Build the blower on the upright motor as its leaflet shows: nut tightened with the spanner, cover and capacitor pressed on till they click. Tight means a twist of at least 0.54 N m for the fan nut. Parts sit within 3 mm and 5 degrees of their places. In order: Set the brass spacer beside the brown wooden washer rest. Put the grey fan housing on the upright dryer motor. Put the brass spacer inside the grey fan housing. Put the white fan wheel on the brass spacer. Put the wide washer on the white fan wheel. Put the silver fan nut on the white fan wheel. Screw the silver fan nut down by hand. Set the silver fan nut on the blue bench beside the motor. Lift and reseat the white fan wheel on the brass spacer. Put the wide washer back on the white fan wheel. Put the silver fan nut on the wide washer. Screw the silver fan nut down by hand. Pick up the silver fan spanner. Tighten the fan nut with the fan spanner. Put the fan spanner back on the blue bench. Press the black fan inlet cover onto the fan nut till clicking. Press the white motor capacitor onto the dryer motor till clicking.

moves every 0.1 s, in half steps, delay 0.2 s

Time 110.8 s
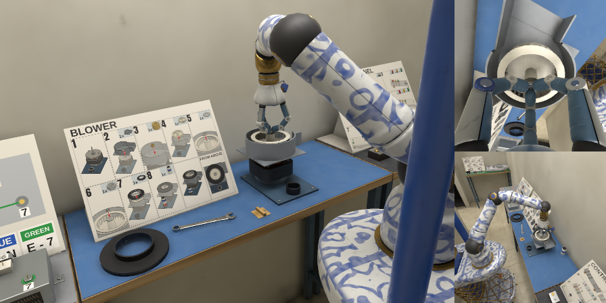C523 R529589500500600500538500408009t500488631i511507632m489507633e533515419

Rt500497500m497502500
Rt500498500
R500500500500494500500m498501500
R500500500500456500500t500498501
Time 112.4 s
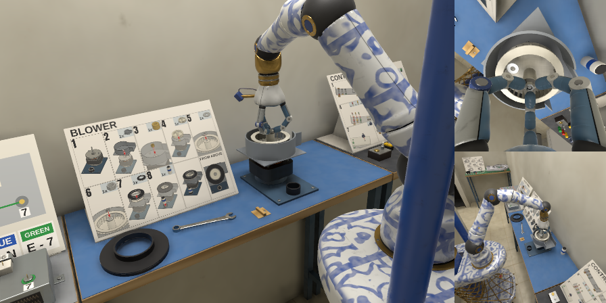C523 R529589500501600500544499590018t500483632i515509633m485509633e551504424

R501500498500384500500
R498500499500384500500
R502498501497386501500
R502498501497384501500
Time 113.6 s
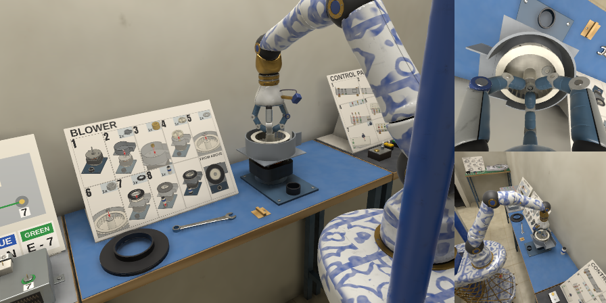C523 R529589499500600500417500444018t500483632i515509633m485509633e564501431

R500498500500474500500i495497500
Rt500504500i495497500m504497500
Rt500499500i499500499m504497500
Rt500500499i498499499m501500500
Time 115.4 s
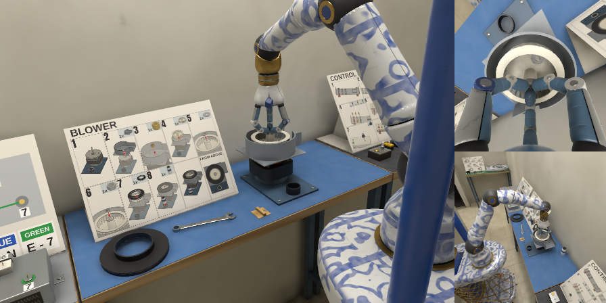C523 R529589499501600500434501575008t500488632i511506633m490506632e557502427

R502500501503616499500
R500500500503616499500
R500500500500616500500
R499500502500616500500
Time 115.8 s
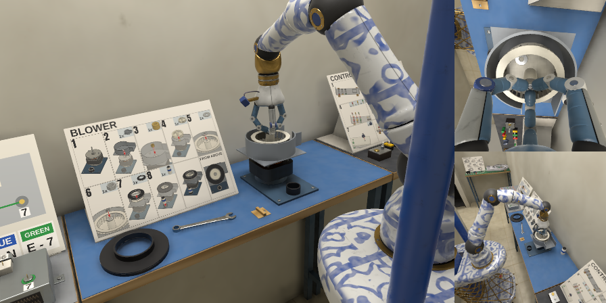C523 R529589499501600500516500599007t500488632i511506633m490506632e552504425

R501500503503616499500e469514490
R501500503503616499500
R500500500500616500500
R499500502500616500500i492495494
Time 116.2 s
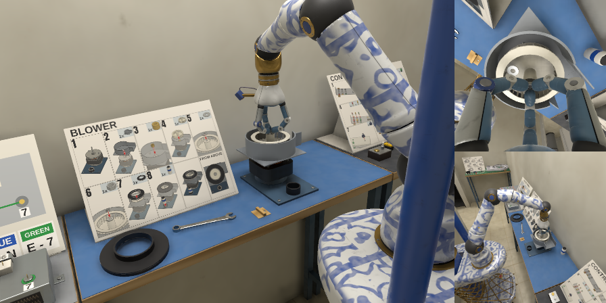C523 R529589499501600500591499541007t500488632i510506632m489506632e546506422

R499500502501612498500e466522490
R499500502501572498500
R499502502500526500500
hold
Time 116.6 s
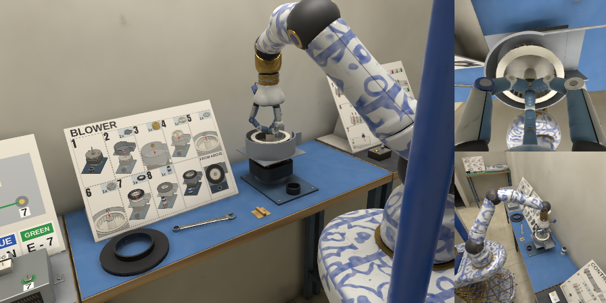C523 R529589499501600500595499468008t500488632i511505633m489507633e540510421

Ri491495494m509493492
R500500500500500500500
hold
hold
hold
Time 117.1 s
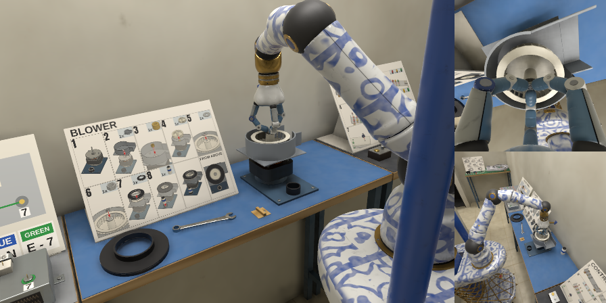C523 R529589500501600500594499466010t500487632i511506633m489508633e540510421

Rt500505497i492496495m508493493
Rt500502499i496498498m504497497
Rt500499500i501500500m499500500
Ri501501500m499501500
Rt500498500i502501500m498501500
Rt500497500i503502500m497501500
Rt500495500i504502500m496502500
Rt500494500i505503500m495502500
Ri504503500
hold
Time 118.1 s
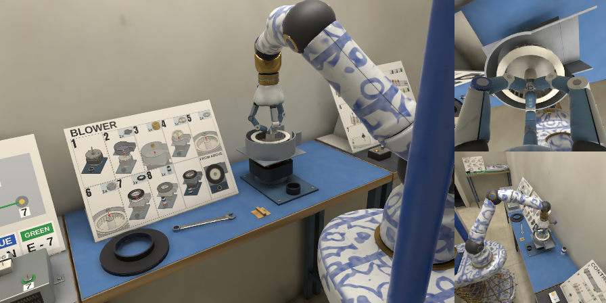C523 R529589500501600500594499466020t500482632i516508633m485510633e540510421

Ri500501500
R500496500t500497501i503502500m497502500
R500492500t500499501i501501500m499500500
R502486501t500494500i505503500m495503500
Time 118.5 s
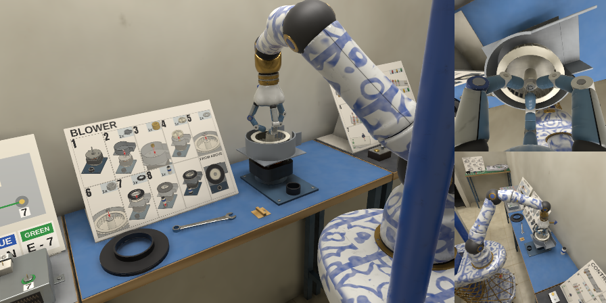C523 R529589500501600500594499466026t500479633i518510633m482511633e540510421

R502484501t500494500i505503500m495503500
R500488500
Rt500498500
Rm499500500
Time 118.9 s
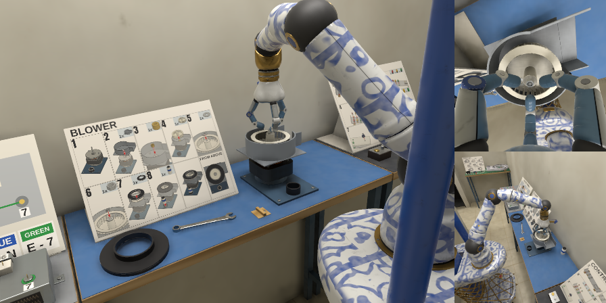C523 R529586500501600500594499466036t500473633i522513633m478513633e541509420

hold
R500500500500498500500t500503500i499499500m501499500
R502504501500490500500t500506500i496498500m505497500
R502510501500478500500
R503512499500474500500t500504500i495498500m505497500
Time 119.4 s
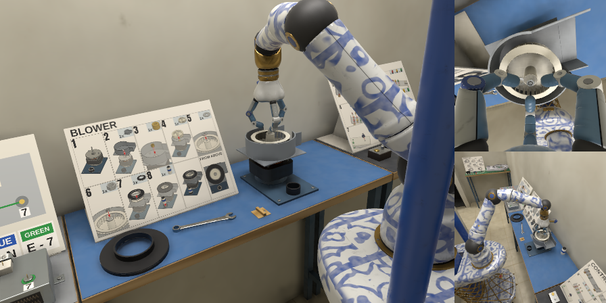C523 R529586500501600500595499469034t500476633i522513633m478513633e541509421

R501512498502478501500t500503500i495497500m504497500
R500508500500486500500
R500506500500494500500t500499499i499499499m501499499
Rt500501499i496498498m505498498
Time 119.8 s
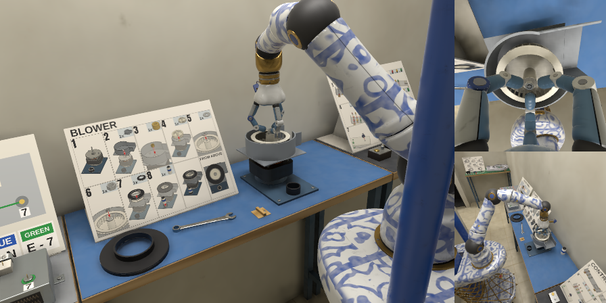C523 R529589500501600500599499485022t500480633i516509633m484509633e542509421

Rt500502500i497498500m503499500
Rt500504501i496498501m504498501
Rt500504501i497498501m503498501
Rt500504500i496498500m504497500
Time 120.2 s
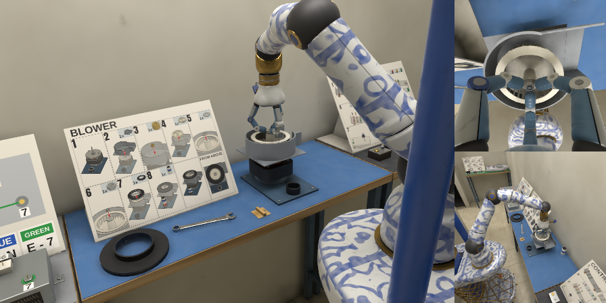C523 R530589500501600500599499485016t500483633i513508633m487508633e542509421

Rt500505500i495497500m505497500
Rt500505500m501500500
Rt500499500i498499500m500500499
Rt500502498i497498497m505497496
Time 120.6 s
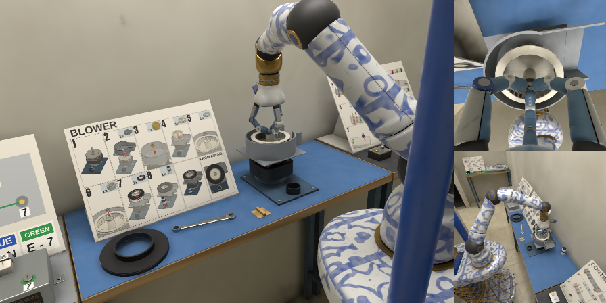C523 R530589500501600500599499485010t500486633i510506633m488507634e542509421

Rt500504496i494496494m509495494
hold
R500500500500498500500t500503498i496498497m506497496
R499500502500466500500
R500502500500424500500
R500502500500398500500i495497497m507496496
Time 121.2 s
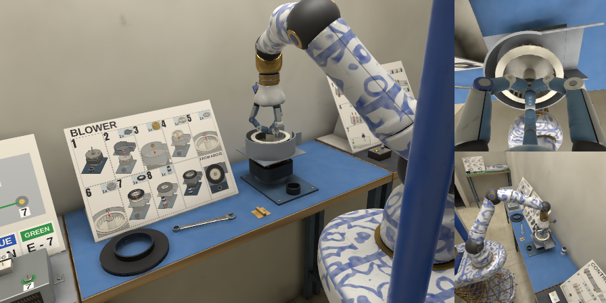C523 R530589500501600500600499495008t500487632i509506632m489506633e543508421

R500502500498390499500t500504498i495495496m508497495
R500502500498390499500t500505497i494493495m510498495e522490509
R500502500499390502500i493492494m510498494
R500504500499390502500t500506497i493491493
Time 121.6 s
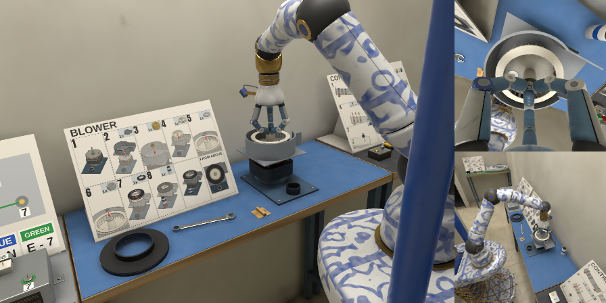C523 R530589500501600500580499560009t500486632i509508633m489504633e548505423

R500504500498390499500m509498495
R500504500498390499500
R501504498497390501500i492491493e518494509
R501504498499390502500
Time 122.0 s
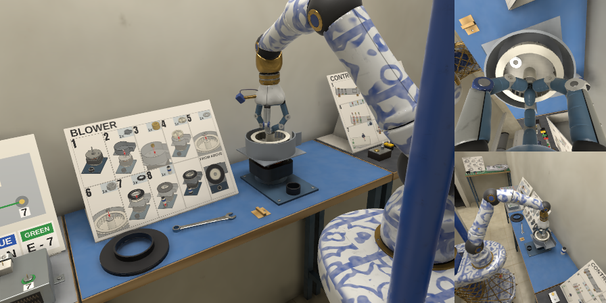C523 R530589500501600500500500600008t500487632i510507632m491505632e554503426

R501506498500390500500
R501506498498390499500
R501506498498392499500
R502506497497392501500
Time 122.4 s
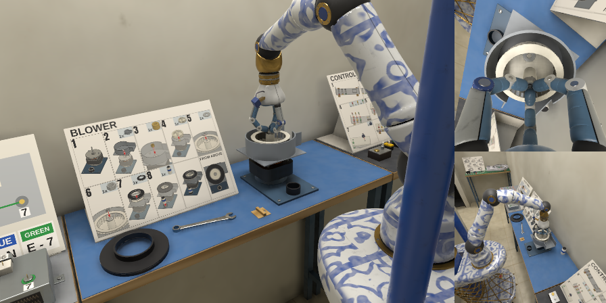C523 R529589500500600500426500568008t500487632i510508632m491505632e558502428

R504506498497390501500i492490493
R504506498498390499500e512500507
R504506498498390499500
R504506498498390499500
